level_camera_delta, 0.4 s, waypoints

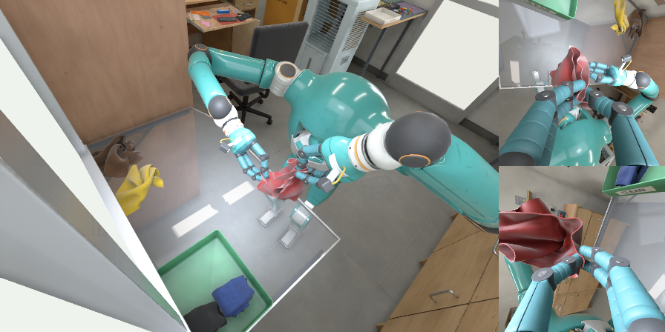R 106 538 400, 59 36 -73, -47 88 6, 0, tips 0 -5 146, 12 5 147, -12 3 146. L 168 398 317, -34 85 40, -66 -52 54, 0, tips 0 7 146, 12 -3 147, -12 -3 148. Base. Camera 1574, 9 78 62, 99 -12 0

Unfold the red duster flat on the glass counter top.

R494471505501494529500t500523486i500480490m500482490 L504514493515484495500t500475486i500519489m500522488 B500500500
